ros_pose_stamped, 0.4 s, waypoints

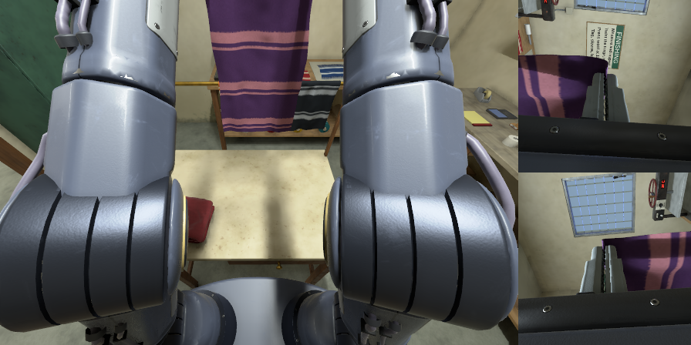R 589 -102 1630, 100 7 0, 0 0 -100, 2. L 588 95 1630, 100 -6 0, 0 0 100, 2. Base. Head 0 50. Camera 49 0 1599, 64 0 -77, 0 -100 0
right_pose: {position: {x: 0.5893, y: -0.1022, z: 1.6300}, orientation: {x: -0.515, y: 0.483, z: -0.484, w: 0.518}}
right_gripper: {position: 0.0018}
left_pose: {position: {x: 0.5884, y: 0.0950, z: 1.6301}, orientation: {x: 0.516, y: 0.483, z: 0.485, w: 0.515}}
left_gripper: {position: 0.0019}
base: {forward: 0.0000, left: 0.0000, turn_left: 0.000}
head: {pan: 0.000, tilt: 0.872}

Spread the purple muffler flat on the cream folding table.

right_pose: {position: {x: 0.6043, y: -0.1072, z: 1.6150}, orientation: {x: -0.516, y: 0.480, z: -0.482, w: 0.520}}
right_gripper: {position: 0.0003}
left_pose: {position: {x: 0.6034, y: 0.0900, z: 1.6151}, orientation: {x: 0.516, y: 0.478, z: 0.487, w: 0.518}}
left_gripper: {position: 0.0000}
base: {forward: 0.0000, left: -0.0009, turn_left: 0.000}
head: {pan: 0.002, tilt: 0.871}
